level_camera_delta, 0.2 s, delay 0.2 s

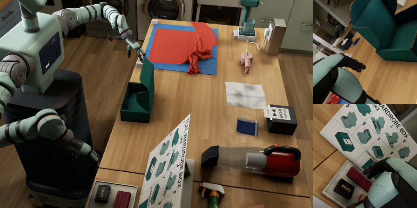R -233 895 687, -1 100 0, 96 1 -26, 69, tips 12 -2 104, 18 80 105, 3 80 105. L -90 934 1392, 11 99 -8, -79 14 60, 81, tips 13 10 103, 18 -85 105, 3 -89 105. Base. Camera 1966, 1 67 74, 100 -2 0

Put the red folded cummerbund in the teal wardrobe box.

R509506490500499500499t500500500i500500500m500500500 L496498502500500499500t500500500i500497499m500500500 B500500500
